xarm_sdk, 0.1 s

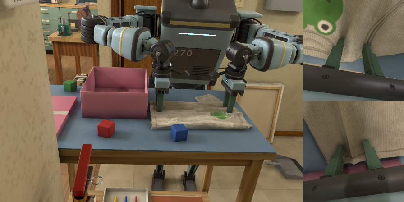R 500 -163 14, 0 0 -100, 100 8 0, 35. L 476 102 14, 0 0 -100, -100 -8 0, 35. Base. Camera 1342 -193 434, -90 0 -43, -3 100 5
right.set_servo_cartesian([500.1, -163.1, 14.4, -180.0, 0.0, 94.8])
right.set_gripper_position(270)
left.set_servo_cartesian([475.8, 102.3, 14.4, -180.0, 0.0, -85.2])
left.set_gripper_position(271)
base.move(0.0, 0.0, 0.0)

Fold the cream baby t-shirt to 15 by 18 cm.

right.set_servo_cartesian([504.2, -162.2, 12.4, -179.5, 0.1, 94.8])
right.set_gripper_position(209)
left.set_servo_cartesian([479.9, 102.8, 12.4, -180.0, 0.0, -85.2])
left.set_gripper_position(210)
base.move(-0.1, -0.1, 0.0)
